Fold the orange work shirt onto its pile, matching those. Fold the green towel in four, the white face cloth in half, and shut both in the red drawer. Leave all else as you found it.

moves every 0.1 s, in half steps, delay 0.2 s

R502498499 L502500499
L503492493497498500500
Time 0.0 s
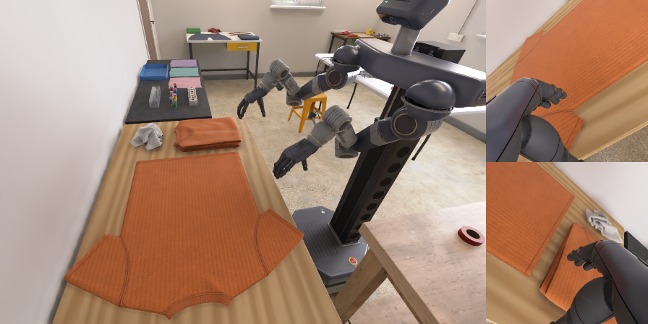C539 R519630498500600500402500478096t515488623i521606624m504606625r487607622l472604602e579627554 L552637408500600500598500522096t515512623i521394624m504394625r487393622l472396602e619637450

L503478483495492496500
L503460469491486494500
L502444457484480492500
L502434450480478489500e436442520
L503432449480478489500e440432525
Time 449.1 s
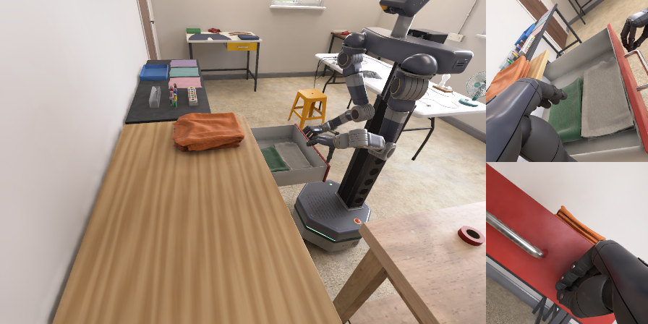C539 R609705563436571470436429470000t514541624i521551626m504550625r487551622l472553610e670638536 L603663474487597521549524417096t515512623i521396625m504394626r488393622l472396602e676655475

R474500494m500501501
R464502494
R454502491
R446502489
R440502488
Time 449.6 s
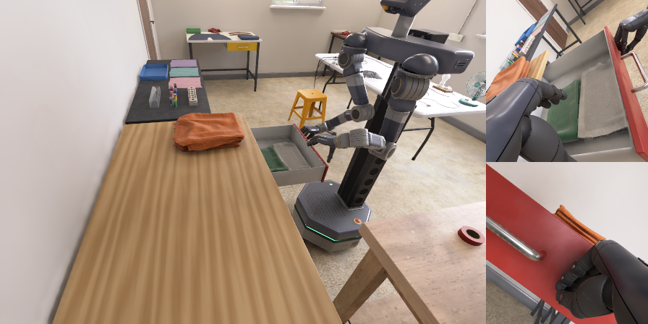C539 R604705562435570471436429471000t515540624i521551626m504545623r488546620l472553610e670638535 L603663475487597521549524417096t515512623i521396625m504394626r488393622l472396602e676655475

R438502488
R436502486
R436502486e483508507
R436502486
R436504486
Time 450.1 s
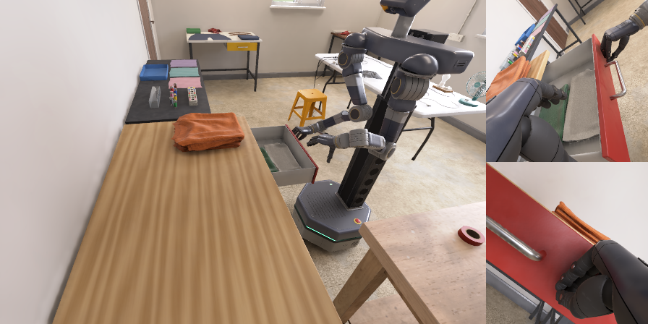C539 R588704558435570471436429471000t515540624i521551626m504545623r488546620l472553610e667640536 L603663475487597521549524417096t515512623i521396625m504394626r488393622l472396602e676655475

R436502486
R436502486m500504502
R435502484
R435502484t500503499
R436502486
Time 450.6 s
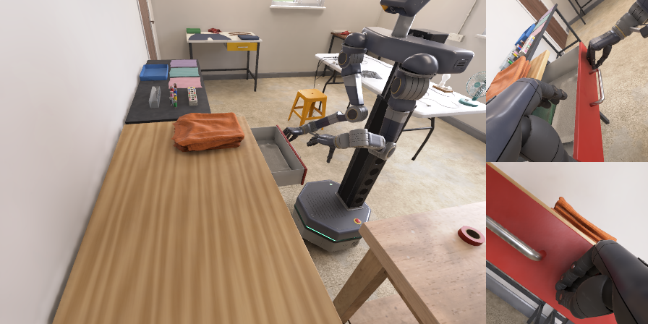C539 R572705555435570471436429471000t515540624i521551626m504545623r488546620l472553610e664642539 L603663475487597521549524417096t515512623i521396625m504394626r488393622l472396602e676654475

R436502486i500497499m499505502
R436502486
R438502485e490524541
R436502486e492526552
R436502486e490528563
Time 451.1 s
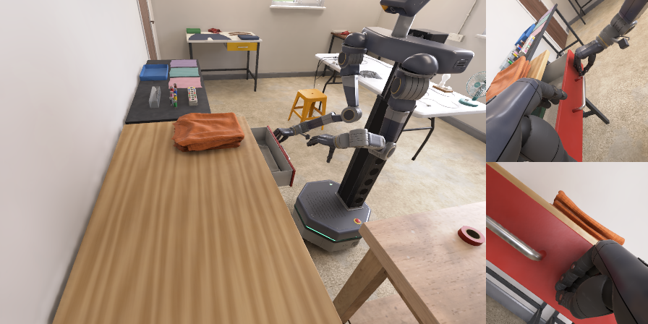C539 R557705552435570471436429471000t515540624i521550626m504545623r488546620l472553610e661647546 L603663474487597521549524417096t515512623i521396625m504394626r488393622l472396602e676655475

R438502488e486526571
R442502487e483524580
R454502491e484520575
R468500493e486514564
R474500494e485510562
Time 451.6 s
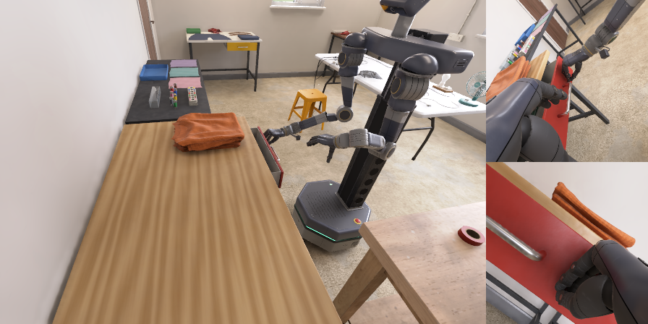C539 R543705548435570471436429471000t515540624i521550626m504545623r488546620l472553610e658653563 L603663475487597521549524417096t515512623i521396625m504394626r488393622l472396602e676655475

R475500496e483510580
R477502494
R474504494 L500500500
R468504493
R464502494
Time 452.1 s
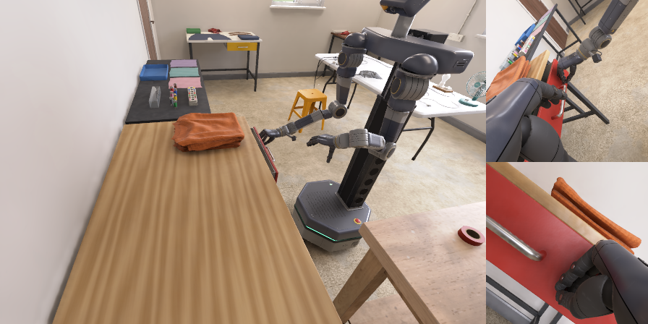C539 R537705547435570471436429471000t515540624i521550626m504545623r488546620l472553610e655655579 L603663475487597521549524417096t515512623i521396625m504394626r488393622l472396602e676655475

R463502492
R467500494
R475500496t500504499
R482500495
hold
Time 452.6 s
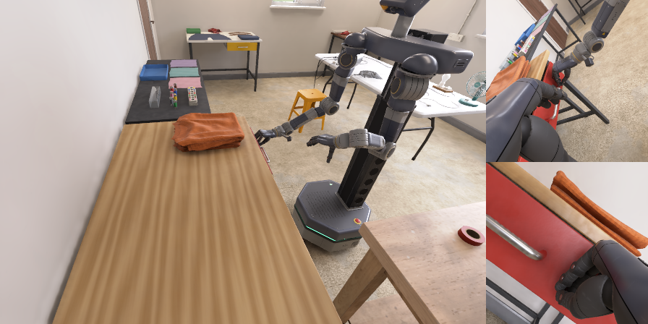C539 R530705545435570471436429471000t515540624i521550626m504545623r488546620l472553610e645654589 L603663474487597521549524417096t515512623i521396625m504394626r488393622l472396602e676655475

hold
Rm500504502
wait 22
Rm499505502
hold
hold
hold
R493500500
hold
hold
hold
hold
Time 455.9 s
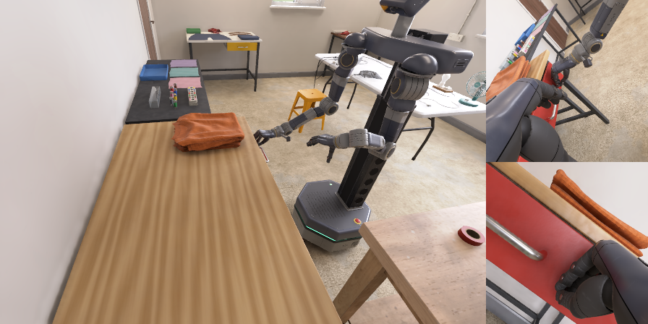C539 R529705545435570471436429471000t515540624i521550626m504545622r488546620l472553610e644654588 L603663475487597521549524417096t515512623i521396625m504394626r488393622l472396602e676655475

hold
hold
hold
Rm500504502
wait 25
R489500498
R482500495m499505502
R477500494t501504499
R474500494
R473500497
R475500496m500505503
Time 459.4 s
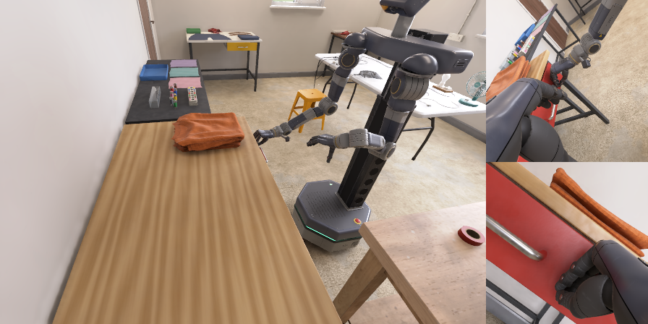C539 R527705545435570471436429471000t515540624i521550626m504545622r488546620l472553610e642654588 L603663475487597521549524417096t515512623i521396625m504394626r488393622l472396602e676655475

R478500496
R483500497
R486498498
R486500498
Rt500503498
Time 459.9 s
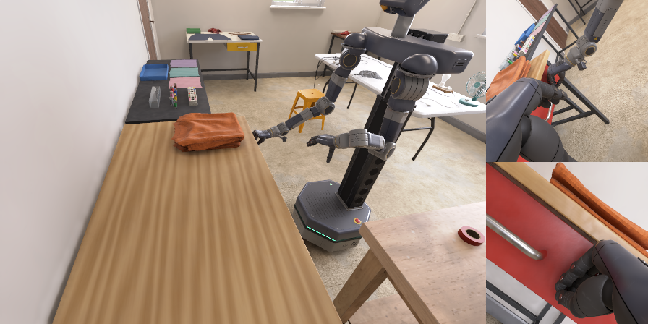C539 R523705544435570471436429471000t516540624i521550626m504545623r488546620l472553610e637653586 L603663475487597521549524417096t515512623i521396625m504394626r488393622l472396602e676655475

hold
hold
Rt500504499
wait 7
Re489498495
hold
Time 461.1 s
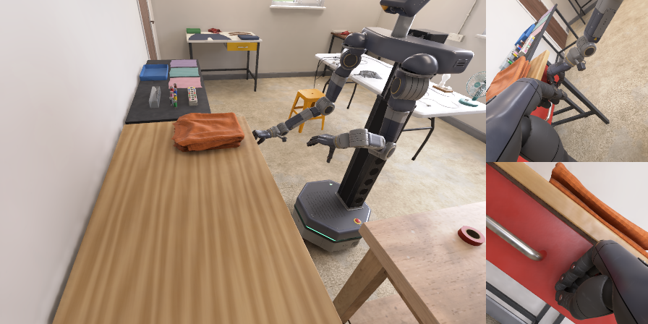C539 R522705544435570471436429471000t516539624i521550625m505544622r488545619l472553610e637653586 L603663475487597521549524417096t515512623i521396625m504394626r488393622l472396602e676655475

Re491500487
hold
Re491500484
hold
R494500499t500502500i499500500m499508504r499508503l500501500e497500485
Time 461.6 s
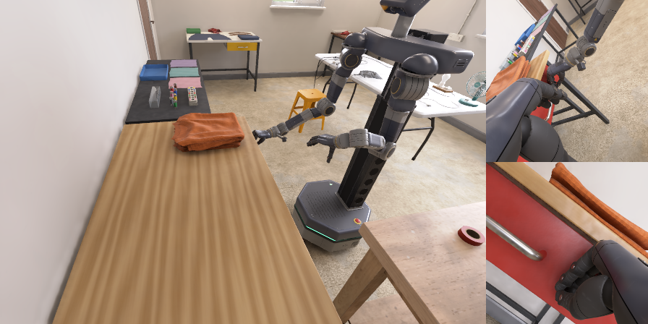C539 R522705544435570471436429471000t516539624i521550625m505544622r488545619l472553610e638654582 L603663475487597521549524417096t515512623i521396625m504394626r488393622l472396602e676655475

R510500503t499486503i501516504m499519507r498519506l497515502e512502486
R525498507t499461502i501537503m499547506r498540507l497537499e529504492
R537494511t500451498i500547499m498555501r497548502l499541496
R542488512t501462496i501538496m500548497r498545497l502531493
R542486512i499528494m501535495r500534494
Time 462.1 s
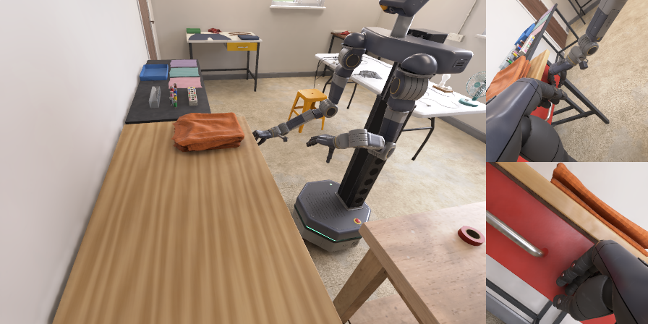C539 R525706544436571471435430471023t515525627i522565629m504560628r487562624l469569612e642654580 L602663474487597521550524417096t515512623i521396625m504394626r488393622l472396602e676655475

R545490512t500493498i499514496m502524494r502524494l502509495
R552492515t499499500i499507498m501507498r503510497
R553490516m500496501r501499500
R552488515m499492502r500494502
R551486513m499494502
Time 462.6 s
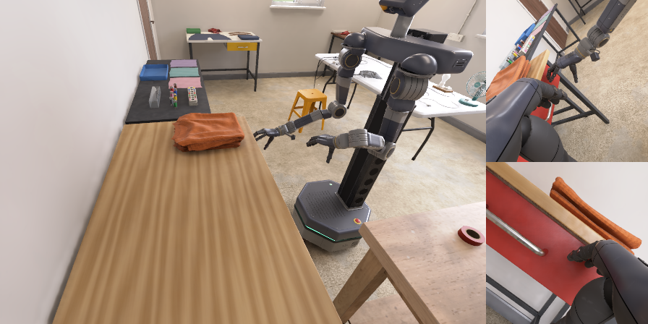C539 R538703548436571471436429470096t515487623i521606624m505615623r487613620l472601604e656654578 L602663474487597521550524417096t515512623i521396625m504394626r488393622l472396602e676655475

R552486515m500497501
R551484513
R549482514
R546482514
R545482512
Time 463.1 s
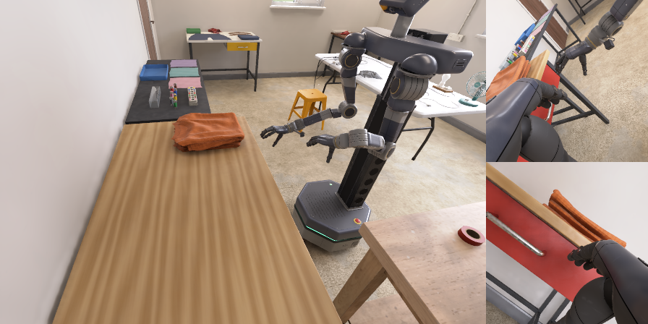C539 R552700552436571471436429470096t515488623i521606624m504607625r487607621l472602604e670652575 L603663474487597521549524417096t515512623i521396625m504394626r488393622l472396602e676655475

R542482512
R541482510
R540480511
R537480511
R534482510
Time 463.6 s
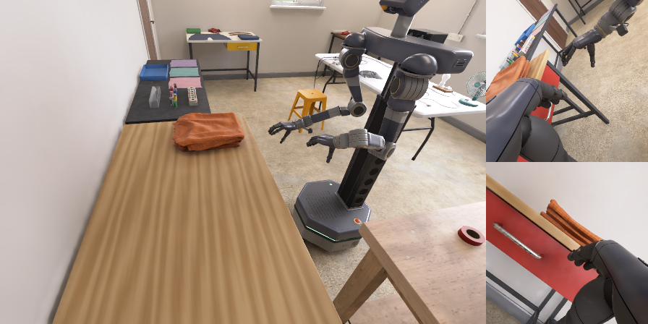C539 R565694555436571471436429470096t515488623i521606624m504606625r487607621l472602604e684646572 L603663474487597521549524417096t515512623i521396625m504394626r488393622l472396602e676655475

R532484507
R527484508
R525486507
R521488505
R516490506
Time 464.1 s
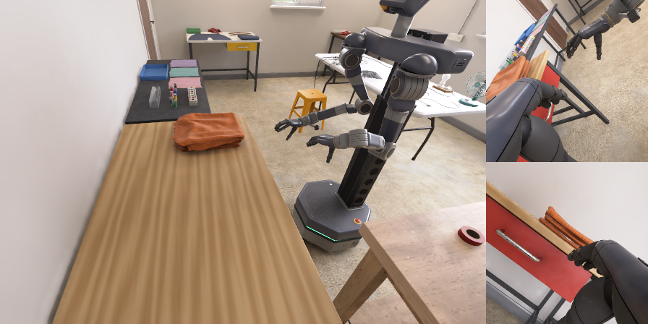C539 R573690557436571471436429470096t515488623i521606624m504606625r487607621l472602604e690643571 L603663474487597521549524417096t515512623i521396625m504394626r488393622l472396602e676655475

R512494504
R507496503
hold
hold
hold
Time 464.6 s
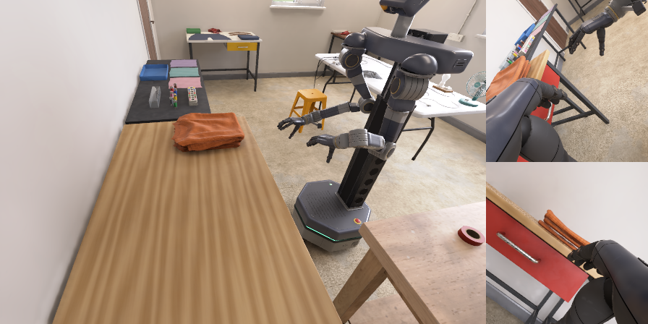C539 R576688559436571471436429470096t515488623i521606624m504606625r487607621l472602604e693640571 L603663474487597521549524417096t515512623i521396625m504394626r488393622l472396602e676655475

hold
hold
hold
hold
hold
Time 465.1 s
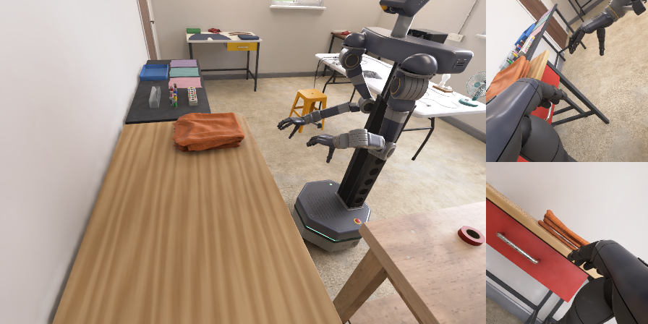C539 R576688559436571470436429470096t515488623i521606624m504606625r487607621l472602604e693640571 L603663474487597521549524417096t515512623i521396625m504394626r488393622l472396602e676655475

hold
hold
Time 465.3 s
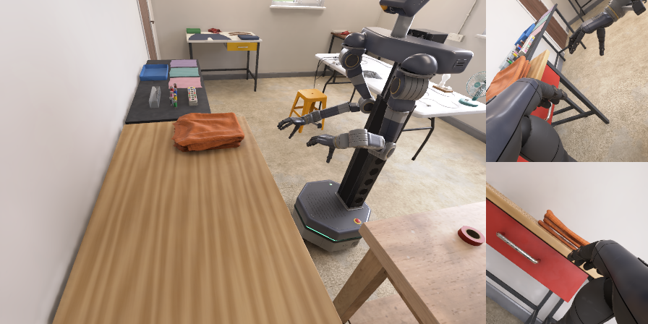C539 R576688558436571470436429470096t515488623i521606624m504606625r487607621l472602604e693640571 L603663474487597521549524417096t515512623i521396625m504394626r488393622l472396602e676655475

hold
hold
hold
hold
hold
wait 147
done
